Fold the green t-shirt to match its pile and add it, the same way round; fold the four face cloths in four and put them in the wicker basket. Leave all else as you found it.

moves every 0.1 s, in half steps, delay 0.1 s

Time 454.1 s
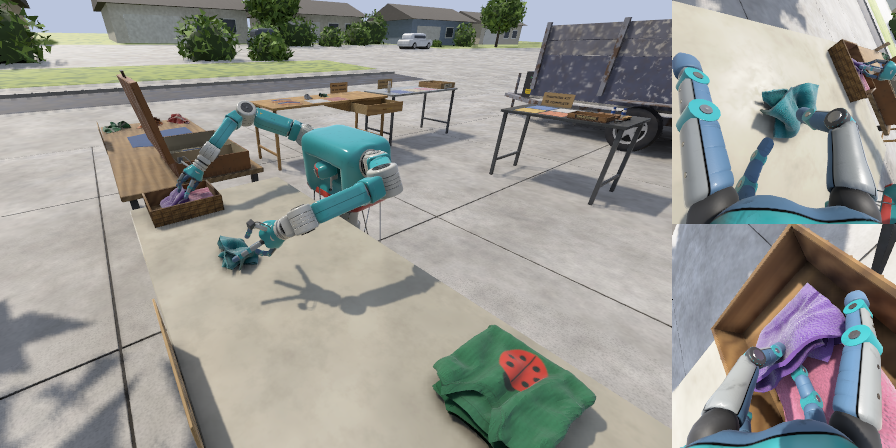C529 R329637576442571460558571540004t500493625i581500620m500511625r419500620e389568656 L436626453424555533449417522040t500527623i595500610m500473623r404500608e537586476

R502496504i497500501
Ri497500501
Ri497500501
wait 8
R500496500
R498494499
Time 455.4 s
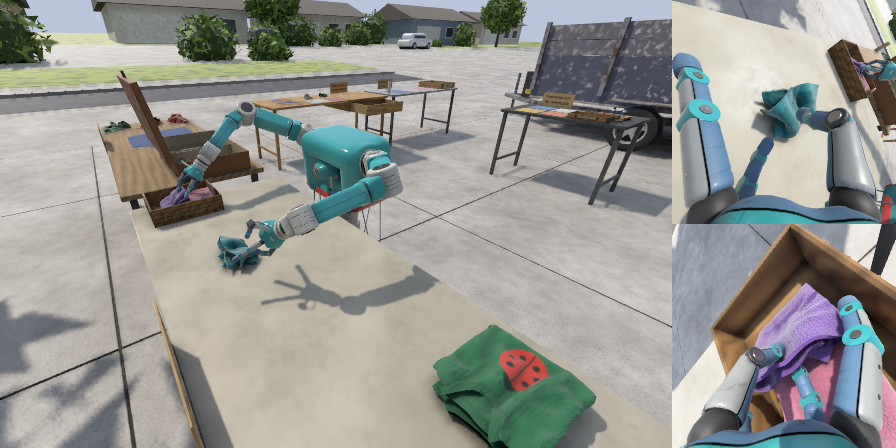C529 R329637576442571460558571541004t500493625i575500622m500511625r419500620e389567656 L436626453424555533449417522040t500527623i595500610m500473623r404500608e537586476

R494494495499500502500
R488492493
R485492490499500502500
R485494490499500502500
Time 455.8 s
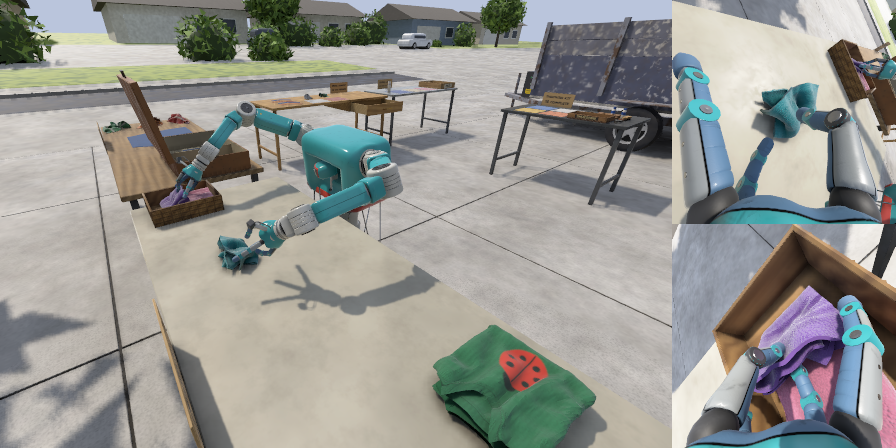C529 R327636575441570460558571540004t500493625i575500622m500511625r419500620e389568655 L436626453424555533449417522040t500527623i595500610m500473623r404500608e537586476

R485496490497500503500
R485498490
R485500490497500503500
R485502490
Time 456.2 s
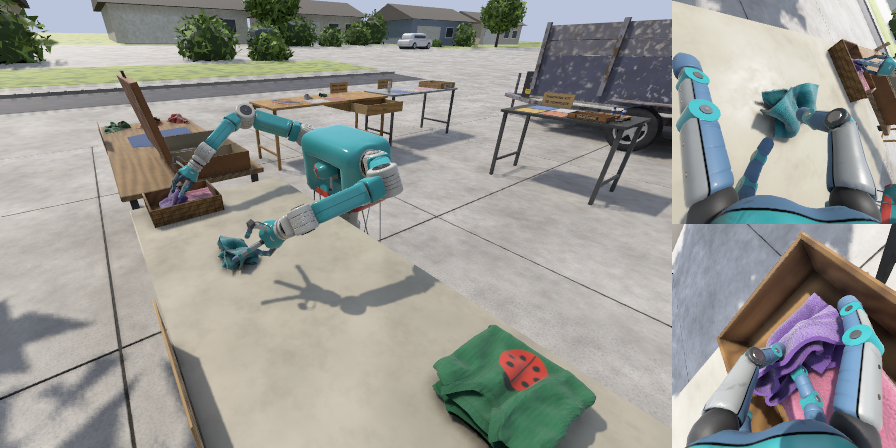C529 R323636572441569459557572539004t500493625i575500622m500511625r419500620e388571653 L436626453424555533449417522040t500527623i595500610m500473623r404500608e537586476

R485506493497500503500
R487506494
R494504495
R497500497500500503500
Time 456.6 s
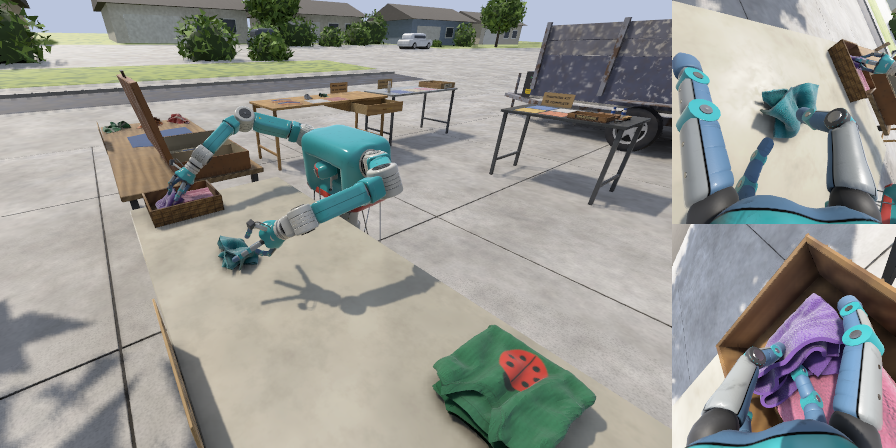C529 R320638570439568458556574538004t500493625i575500622m500511625r419500620e388574650 L436626453424555533449417522040t500527623i595500610m500473623r404500608e537586476

R498498499
hold
hold
hold
